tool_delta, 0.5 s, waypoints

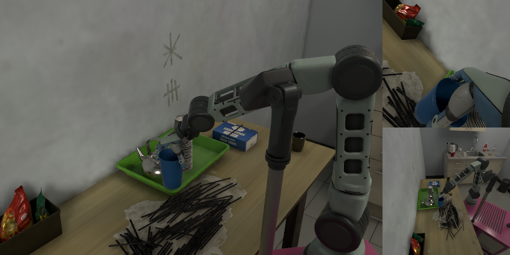R -70 669 1011, -1 100 0, -87 0 49, 79, tips 12 -8 104, 18 84 105, 3 83 106, -11 81 102, -23 80 90. Camera 852, 0 48 88, 100 0 0

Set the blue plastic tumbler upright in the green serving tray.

R384449498500500509485t499516503i499489501m501496500r501498500l500499501
